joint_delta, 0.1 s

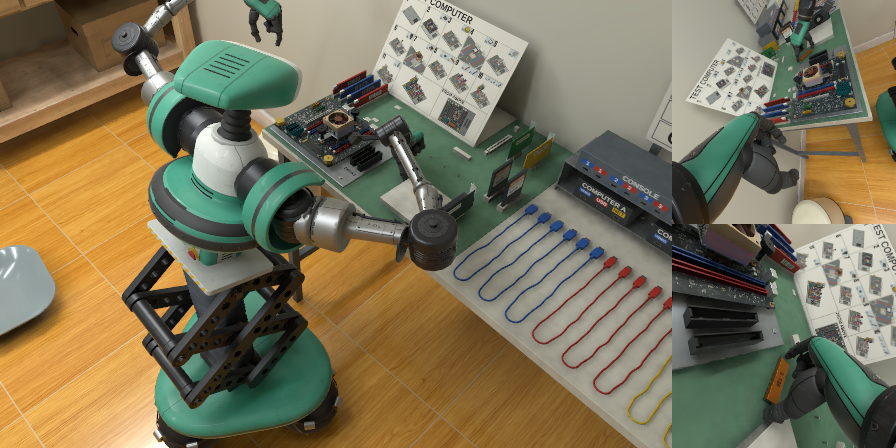R joints 116 65 -93 130 66 -64 27, 513 -151 868, 17 -20 -97, 78 63 1, 57, tips 15 -2 125, 15 96 126, 7 44 74, -10 40 66, -21 39 60. L joints 1 97 43 98 127 -88 -41, 457 366 1024, 0 0 -100, -49 87 0, 28, tips 15 -17 124, 15 -77 126, 7 -43 74, -10 -40 66, -21 -39 59. Torso joints 125. Base. Camera -412 -952 1964, 43 51 -74, 76 -65 -1

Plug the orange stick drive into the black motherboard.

R498500499500497502500496t500504500i500497500m500500500r500500500l500500500 Lt500501500i500499500m500500500r500500500l499500500
